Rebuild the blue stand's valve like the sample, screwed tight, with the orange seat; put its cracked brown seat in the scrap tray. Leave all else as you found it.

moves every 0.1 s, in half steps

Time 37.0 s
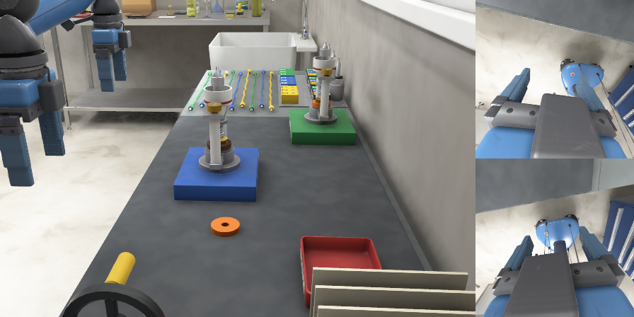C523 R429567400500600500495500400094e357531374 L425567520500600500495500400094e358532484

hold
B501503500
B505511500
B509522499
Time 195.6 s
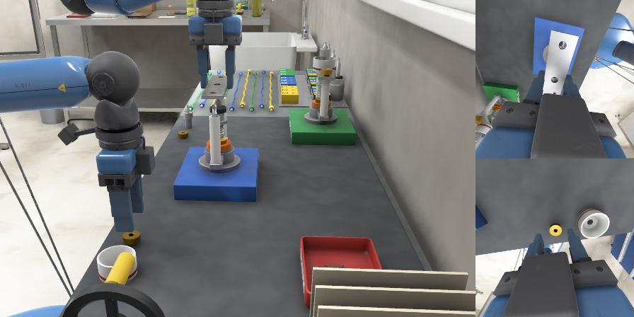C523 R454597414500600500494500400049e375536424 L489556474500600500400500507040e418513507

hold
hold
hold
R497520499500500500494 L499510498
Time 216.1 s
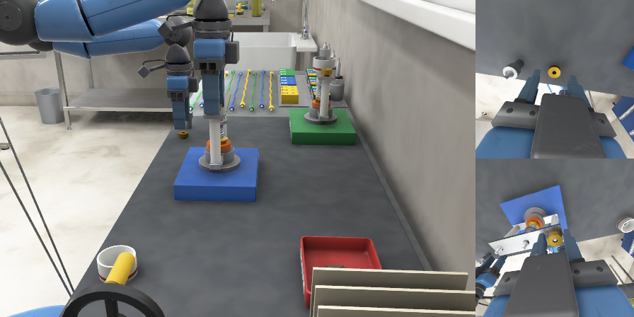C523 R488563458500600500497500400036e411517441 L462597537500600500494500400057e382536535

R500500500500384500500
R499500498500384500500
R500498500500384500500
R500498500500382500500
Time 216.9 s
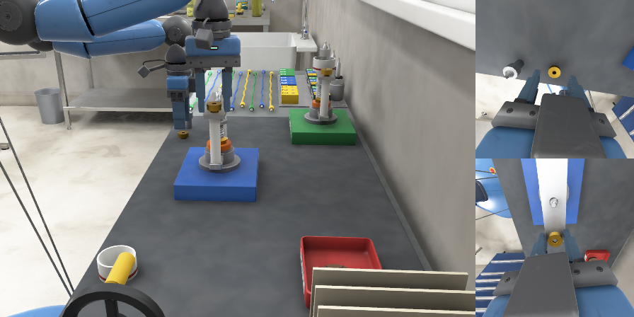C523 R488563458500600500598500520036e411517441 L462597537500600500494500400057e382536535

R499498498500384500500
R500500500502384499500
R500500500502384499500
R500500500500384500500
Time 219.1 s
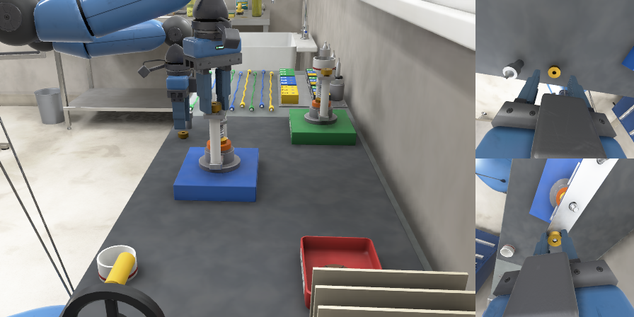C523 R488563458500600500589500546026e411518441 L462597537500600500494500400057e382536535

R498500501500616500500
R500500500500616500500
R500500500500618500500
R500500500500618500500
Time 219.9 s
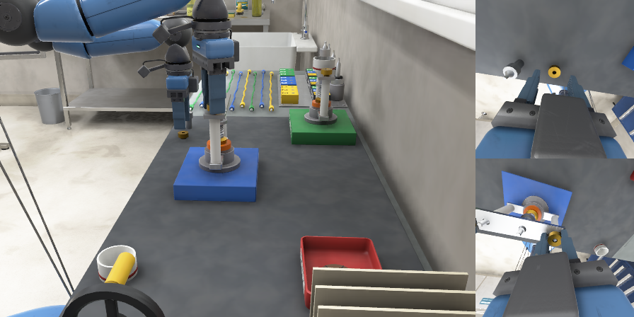C523 R488563458500600500526500403026e411518441 L462597537500600500494500400057e382536535

R500500500500616500500
R500500500500616500500
R500500500500618500500
R500500500500618500500
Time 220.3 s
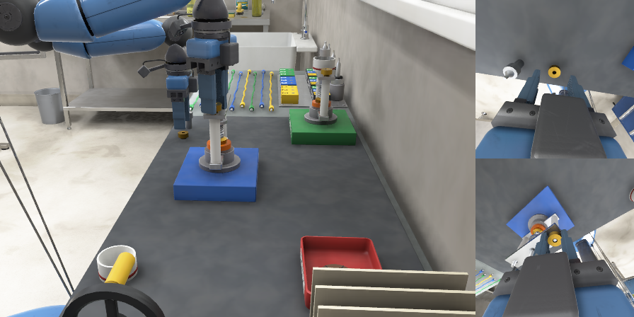C523 R488563458500600500440500420026e411518441 L462597537500600500494500400057e382536535

R500500500500616500500
R500500500500616500500
R500500500500616500500
R500500500500616500500
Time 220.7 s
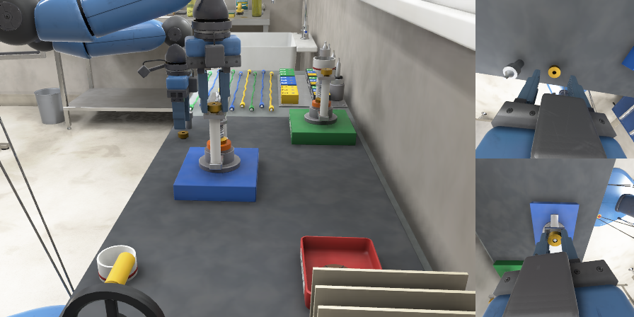C523 R488563458500600500400500497026e411517441 L462597537500600500494500400057e382536535

R500500500500616500500
R500500500500618500500
R500500500500616500500
R500500500500600500500
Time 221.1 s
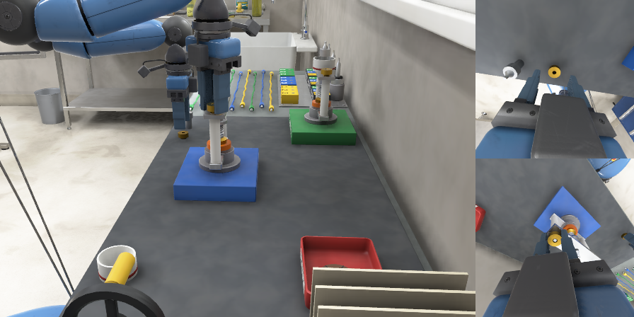C523 R488564458500600500435500576026e411517441 L462597537500600500494500400057e382536535

R500500500500556500500
R500500500500518500500
hold
hold
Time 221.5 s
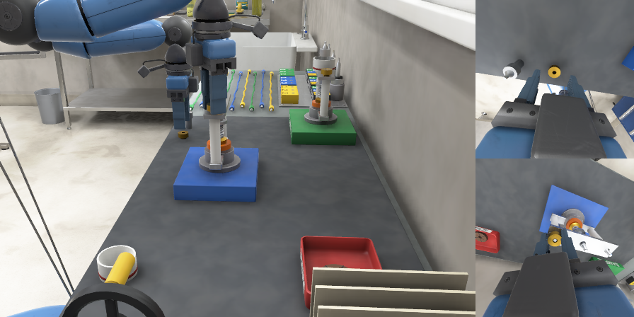C523 R488564458500600500456500590026e411517441 L462597537500600500494500400057e382536535

R500500500500500500510 L500500500500500500487
hold
hold
hold
hold
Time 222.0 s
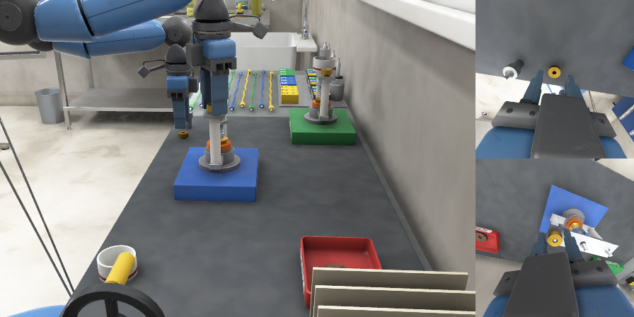C523 R488564458500600500456500590036e411517441 L462597537500600500494500400044e382536535

hold
R498500501500486500500 L500506500
R498500501500444500500 L498524501
R500498500500408500500 L498540501
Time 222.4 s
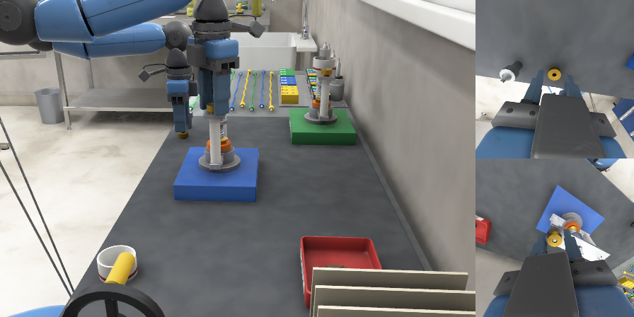C523 R488564458500600500432500574036e411517441 L462601537500600500494500400044e382536535

R500498500500396500500 L500538500
R500500500500394500500 L502526499
R499500498500392500500 L500512500
R499500498500392500500
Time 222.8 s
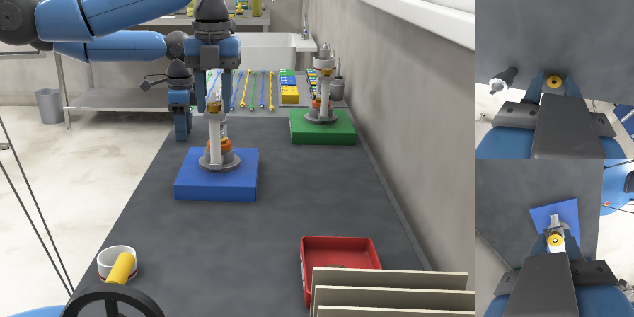C523 R488564458500600500400500500036e411517441 L462606537500600500494500400044e383536535

R497500499500392500500
R498500501500392500500
R500498500500392500500
R500498500500394500500 L500500500
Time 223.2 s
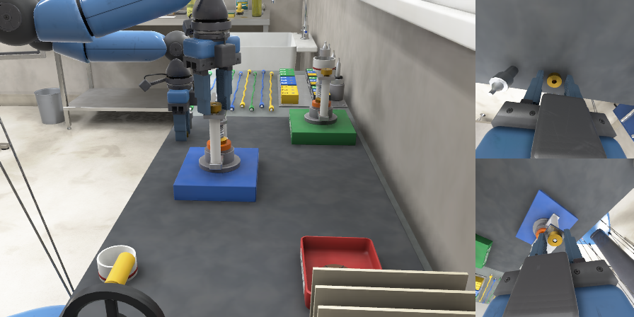C523 R488564458500600500432500426036e411518441 L462606537500600500494500400044e383536535

R500500500500394500500
R500500500500392500500
R500500500500392500500
R500500500500394500500
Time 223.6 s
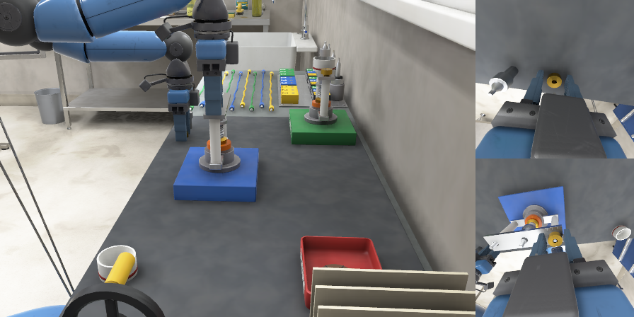C523 R488564458500600500509500400036e411518441 L462606537500600500494500400044e383536535

R500498500500394500500
R498498501500406500500
R498500501500448500500
R500500500498484501500
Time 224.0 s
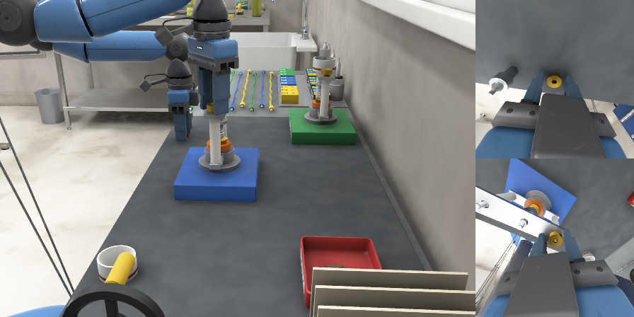C523 R488564458500600500559500419036e411518441 L462606537500600500494500400044e383536535

hold
hold
R499500498500500500463
hold
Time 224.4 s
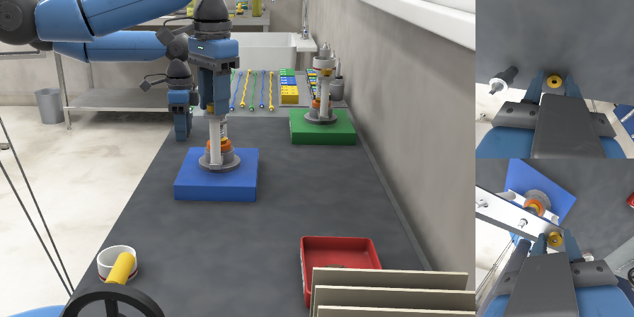C523 R488564458500600500559500419036e411517441 L462606537500600500494500400044e383536535

hold
hold
hold
hold
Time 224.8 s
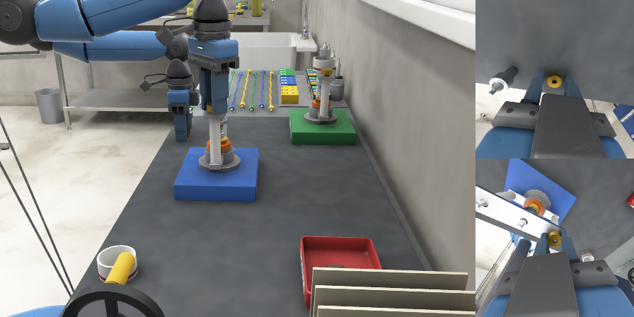C523 R488564458500600500559500419026e411517441 L462606537500600500494500400044e383536535

R500498500500514500500
R500498500500552500500
R500498500500586500500
R500498500500598500500
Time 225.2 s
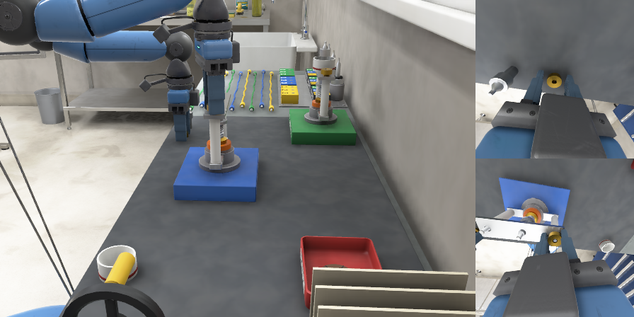C523 R488564458500600500517500401026e411517441 L462606537500600500494500400044e383536535

R500498500500600500500
R500498500500600500500
R500498500500600500500
R500498500499602498500
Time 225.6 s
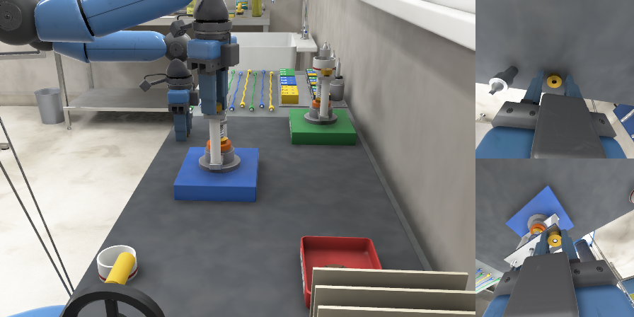C523 R488564458500600500443500418026e411517441 L462606537500600500494500400044e383536535

R500498500499602498500
R500498500500600500500
R498498501500598500500
R500500500500590500500
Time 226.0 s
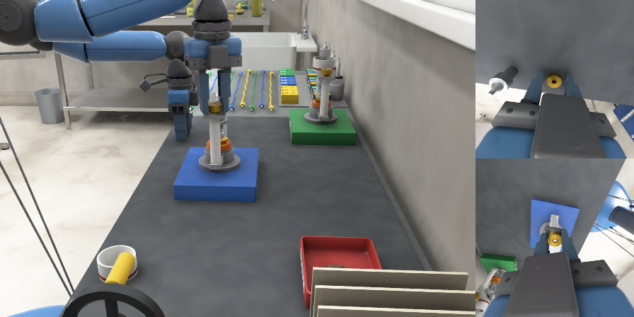C523 R488564458500600500403500478028e411518441 L462606537500600500494500400044e383536535

R500500500500580500500
R500500500500566500500
R500500500500552500500
R500500500500540500500
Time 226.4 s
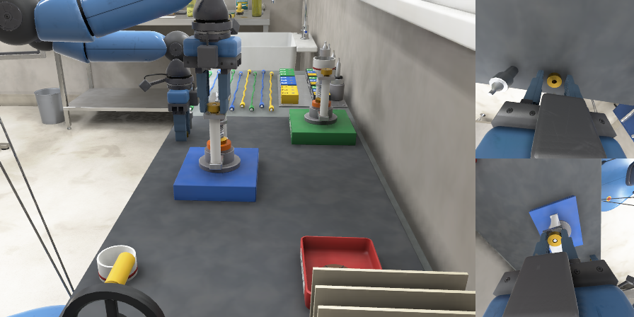C523 R488564458500600500403500522027e411517441 L462606537500600500494500400044e383536535

R500500500500530500500
R500500500500516500500
hold
hold
R500500500500504500540 L500500500500500500478
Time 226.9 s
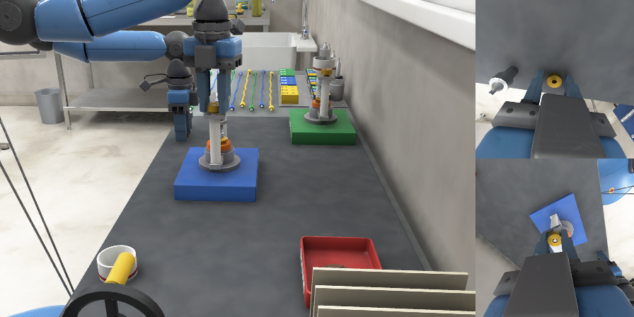C523 R488564458500600500405500531027e411517441 L462606537500600500494500400044e383536535

R500500500500504500540
R500500500500502500540
R500500500500502500540
R500498500500502500536
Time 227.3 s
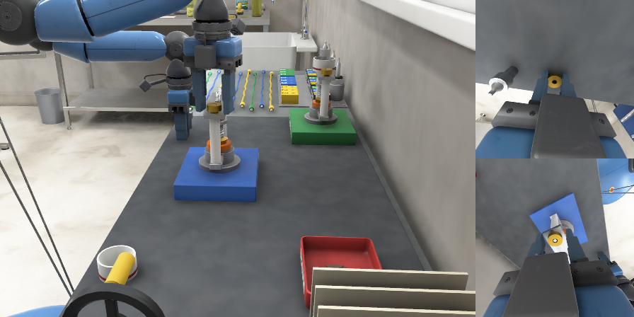C523 R488564458500600500405500532051e411517441 L462606537500600500494500400027e383536535

hold
hold
R497500499 L500498500500500500490
hold
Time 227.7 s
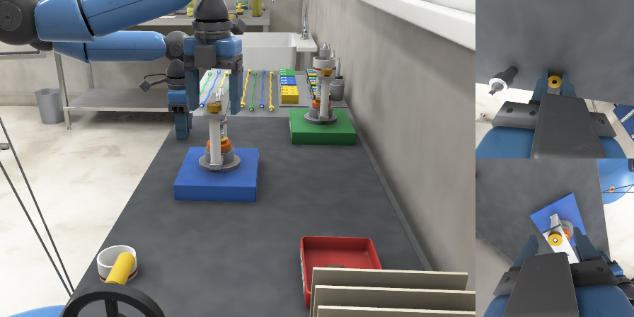C523 R488564458500600500406500533073e411518441 L462606537500600500494500400027e383536535

R500500500
R500492500 L499492498
R499472498500498500500 L501466497500494500500
R495458491500494500500 L504442491500482500500
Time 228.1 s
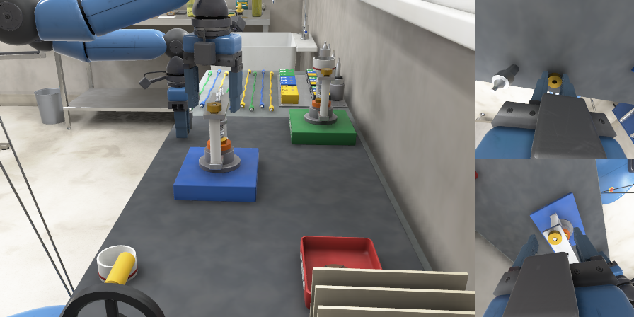C523 R488561458500600500405500532073e411517441 L462603537500600500496500400027e382536535

R486460476500484500500 L512436477500460500500
R477470458500472496500 L521438464500438500500
R469480437499456487500 L527434456498420501500
R462488420499444482500 L528432449498408501500
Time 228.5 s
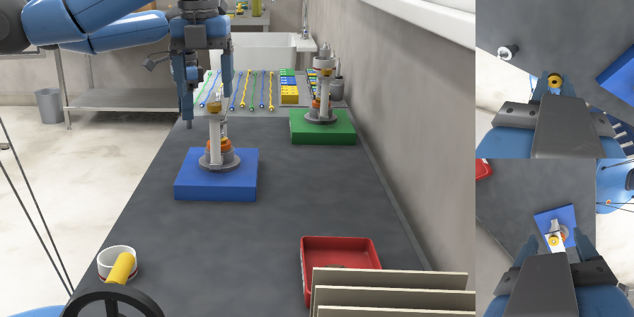C523 R483554449505600500401505511073e406522436 L466588530500600500539500408027e387535534

R458502413496440486500 L528430446500404500500
R455518413493438492500 L529430448500406500500
R455534417492436502500 L530430449498406501500
R458548425493436511500 L530434449497404499500
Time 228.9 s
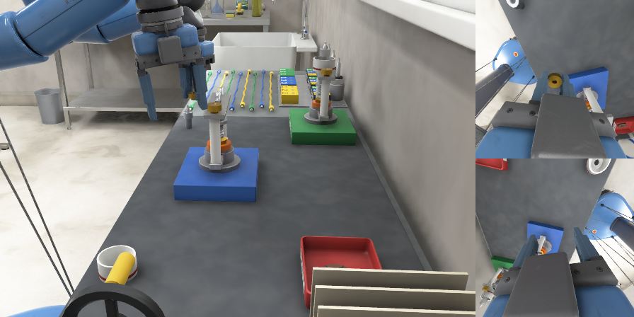C523 R473558430511599501407510464073e393530428 L473573518500600500591500458027e396531530

R459558431494438517500 L532438448499404498500
R460566433496440516500 L535444445499406498500
R463566434496440509500 L537454441498406497500
R464566435498440504500 L537466436497406499500
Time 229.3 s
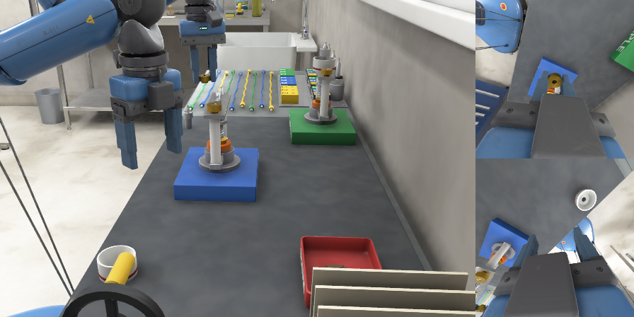C523 R465572415500600500434500425073e387532423 L481561506502600500596498529027e406526524

R462566436500442500500 L536478432498406501500
R464566435500442500500 L537490436499414503500
R466564439500444500500 L529498450499436503500
R470556446499450498500 L520500467500458500500
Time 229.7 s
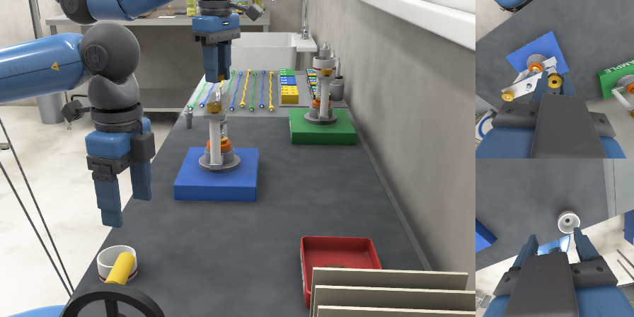C523 R457587400500600501473501404073e380535420 L488558492500600500561500580027e415518517

R478542459497460499500 L510500485499480498500
R485526474498474501500 L501498497
R491510489500488500500
L498498501500500500500
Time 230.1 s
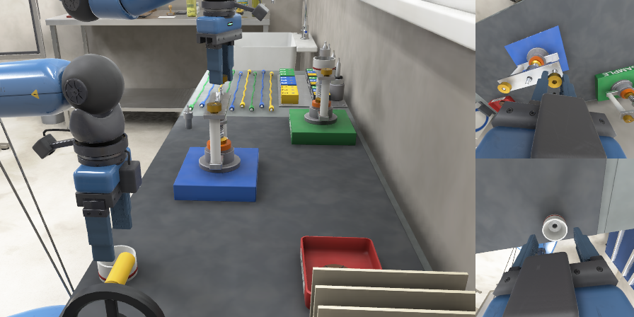C523 R453593394500600500494500400073e378535419 L490558490500600500553500585027e416517516

hold
L500500500
L500504500
L500514500
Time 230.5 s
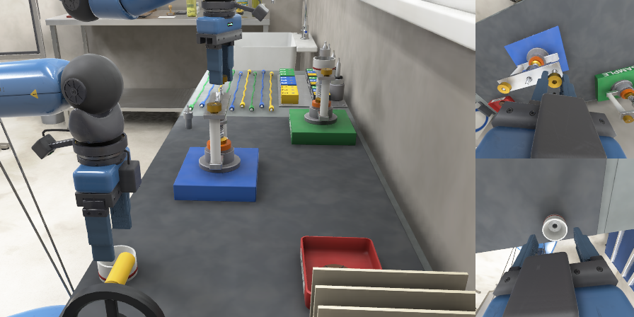C523 R453593394500600500494500400073e378535419 L490558490500600500553500585027e416517516

L500520500
L500522500
R500500500 L500520500500514500500
L498510501500558500500
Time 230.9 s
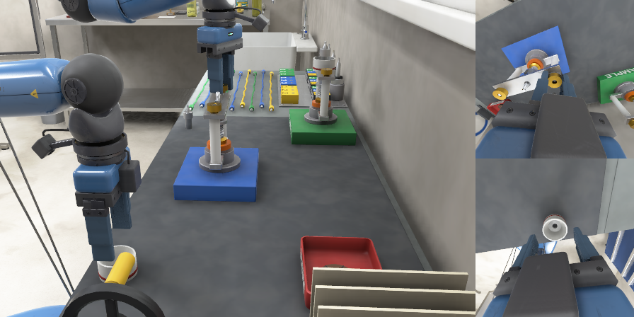C523 R453593394500600500494500400073e378535419 L490563490500600500557500582027e415518516

L500502500500600500500
L500502500500614500500
L500502500500616500500
L500502500500616500500
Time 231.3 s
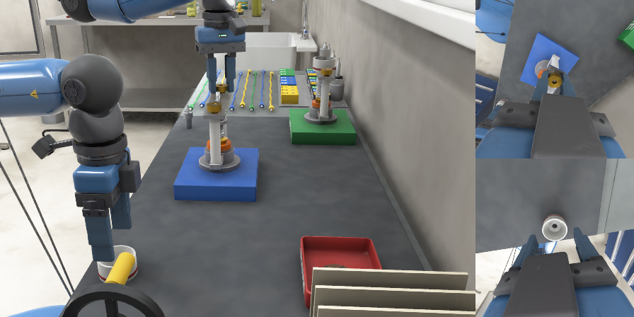C523 R453593394500600500494500400073e378535419 L490563490500600500599500515027e415517516

L500502500500616500500
L500502500500618500500
L500502500500618500500
L500502500500616500500
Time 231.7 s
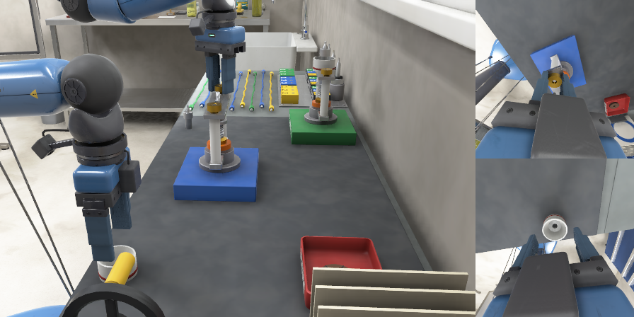C523 R453593394500600500494500400073e378535419 L490563490500600500573500432027e415518516

L500502500500616500500
L500502500500618500500
L500502500500616500500
L500502500500616500500
